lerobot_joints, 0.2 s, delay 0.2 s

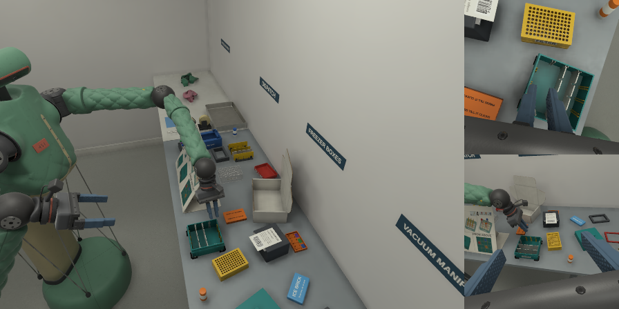R joints 23 52 20 125 -101 81 -10, 666 -470 456, 77 47 -43, 57 -81 13, 110. L joints 94 9 -107 72 -80 52 -1, 923 -192 146, 18 -36 -92, -88 -47 2, 16. Torso joints 729. Base. Camera 1062 -986 1042, -6 81 -59, 100 7 0
{"right_j1.pos": 22.9, "right_j2.pos": 51.9, "right_j3.pos": 19.7, "right_j4.pos": 125.3, "right_j5.pos": -100.5, "right_j6.pos": 81.1, "right_j7.pos": -9.6, "right_grip.pos": 100, "left_j1.pos": 94.3, "left_j2.pos": 9.4, "left_j3.pos": -106.8, "left_j4.pos": 72.3, "left_j5.pos": -79.8, "left_j6.pos": 52.0, "left_j7.pos": -1.0, "left_grip.pos": 14, "t1.pos": 729.4, "forward.pos": 0.0, "left.pos": 0.0, "turn_left.pos": 0.0}

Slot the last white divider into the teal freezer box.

{"right_j1.pos": 22.9, "right_j2.pos": 51.9, "right_j3.pos": 19.8, "right_j4.pos": 125.3, "right_j5.pos": -100.4, "right_j6.pos": 81.1, "right_j7.pos": -9.7, "right_grip.pos": 100, "left_j1.pos": 97.2, "left_j2.pos": 13.6, "left_j3.pos": -106.8, "left_j4.pos": 70.4, "left_j5.pos": -78.6, "left_j6.pos": 55.8, "left_j7.pos": 5.2, "left_grip.pos": 14, "t1.pos": 729.4, "forward.pos": 0.0, "left.pos": 0.0, "turn_left.pos": 0.0}
